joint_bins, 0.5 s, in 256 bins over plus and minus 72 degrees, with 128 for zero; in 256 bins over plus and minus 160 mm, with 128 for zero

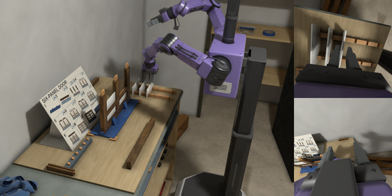R joints 140 54 75 127 -83 -90 103, 513 -158 1330, 87 0 -49, 0 -100 0, 60. L joints 110 -19 41 63 -14 -53 153, 501 -154 953, -1 -25 -97, -100 1 1, 22. Torso joints 832. Base. Camera -12 1736 1924, 24 -84 -49, -96 -29 3

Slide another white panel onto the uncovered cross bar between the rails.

128 128 128 128 128 128 128 164 125 127 126 126 127 130 127 60 128 128 128 128
